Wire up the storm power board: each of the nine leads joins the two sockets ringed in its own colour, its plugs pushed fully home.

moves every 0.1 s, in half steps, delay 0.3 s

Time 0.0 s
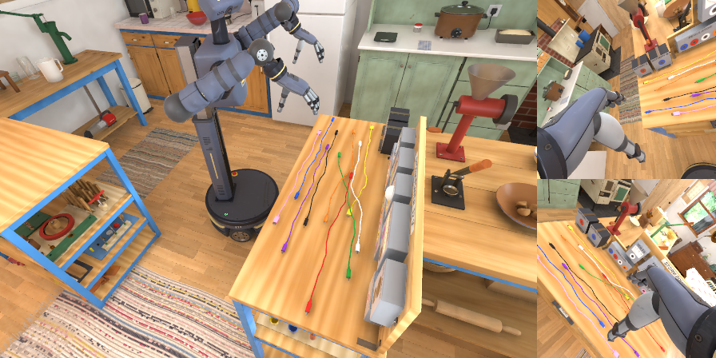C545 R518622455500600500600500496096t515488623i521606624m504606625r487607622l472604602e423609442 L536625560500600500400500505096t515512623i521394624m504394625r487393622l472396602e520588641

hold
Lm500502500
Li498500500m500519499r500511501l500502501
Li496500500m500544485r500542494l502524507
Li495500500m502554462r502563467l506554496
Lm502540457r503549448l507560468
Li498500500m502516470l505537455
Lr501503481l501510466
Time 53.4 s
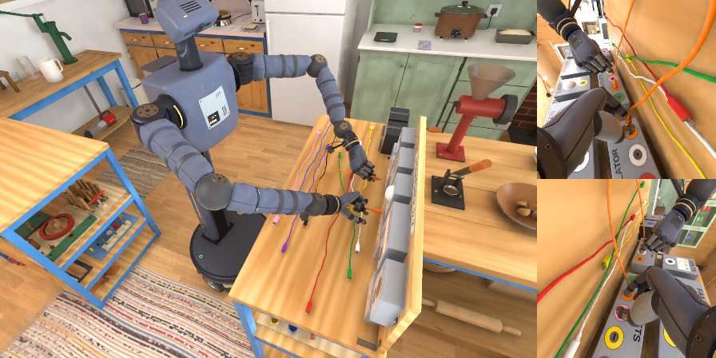C545 R571694393576557470537500593012t515528624i515566626m506543574r490540566l479539559e459627366 L590694440576557469537500593002t514466625i516443626m507455563r490457557l478458552e544624542

L515500494t501491497i501509497
L512498493m500500501
L510500494
L512498498
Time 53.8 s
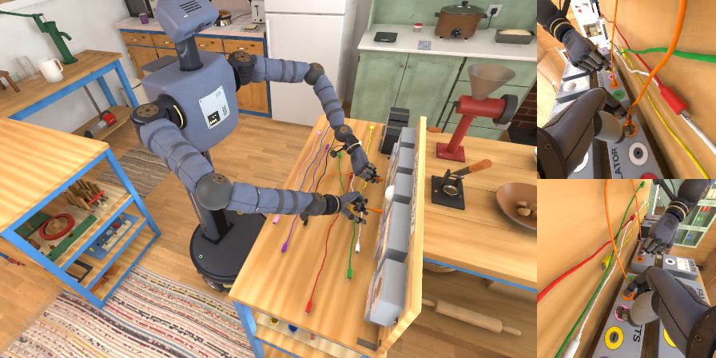C545 R571694393576557470537500593012t515528624i515566626m506543574r490540566l479539559e459627366 L594695438581548466539500592002t515465625i516443626m507455563r490457557l478458552e542633543

L513498499t501489497i502510497
Lt501487496i502512496m500500499r500500499
Lt500486495i502514495l500500499
L508500498t500484494i502516494
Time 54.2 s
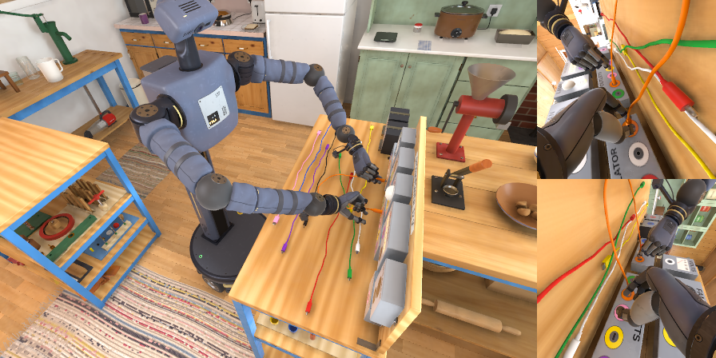C545 R571694393576557470537500593012t515528624i515566626m506543574r490540566l479539559e459627366 L596695437580549466539500592002t515465624i516443626m507455564r490457557l478458552e542634542

Lt501483494i503517493
L511498499t501478491i504523490
L515498498t502477491i505524490
L519498496
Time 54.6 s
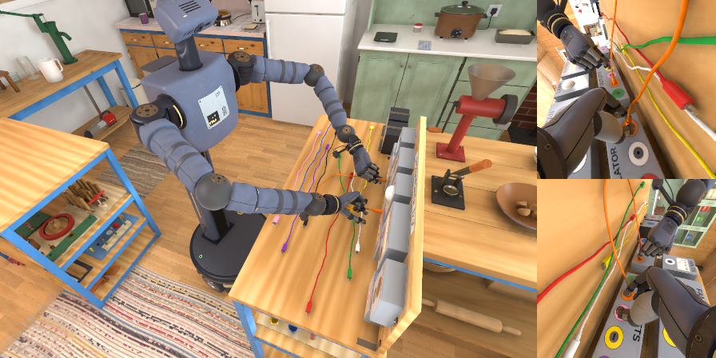C545 R571694393576557470537500593012t515528624i515566626m506543574r490540566l479539559e459627366 L596695437580549466539500592000t515465624i516443626m507455563r490457556l478458551e542634542

L520498495i504524489
L523496496
L526496497
L528496496
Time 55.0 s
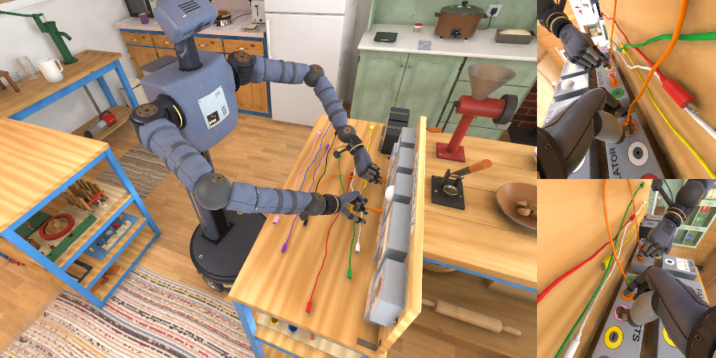C545 R571693393576557470537500593012t515528624i515566626m506543574r490540566l479539559e459627366 L596695437580549466540500592000t516464624i516443626m507455563r490457556l478458551e542634541

hold
hold
L522494499
L521492500
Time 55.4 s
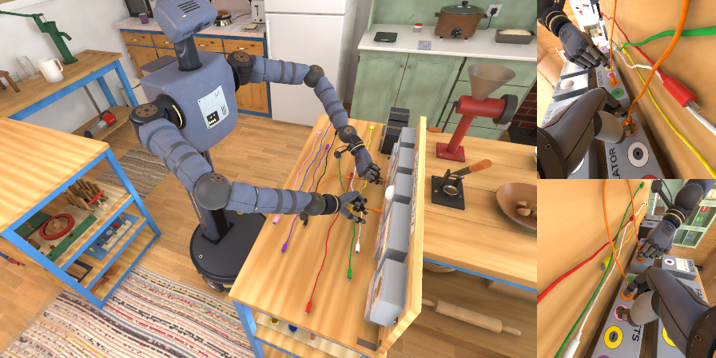C545 R570693393576557470537500593012t515528624i515566626m506543574r490540566l479539559e459627366 L597695437580549465540500592000t518465624i516444626m507455563r490457556l478458551e542635540

L518494499
L513498502
hold
hold
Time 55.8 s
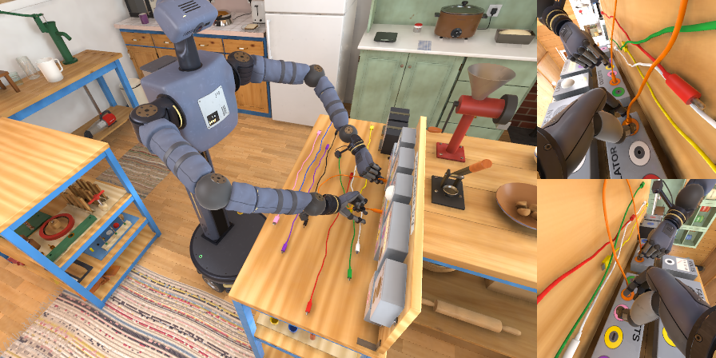C545 R571694393576557470537500593012t515528624i515566626m506543574r490540566l479539559e459627366 L598695436580549465540500592000t518465624i516444626m507455563r490457556l478458551e542634540

hold
L513498499
hold
L514496501
hold
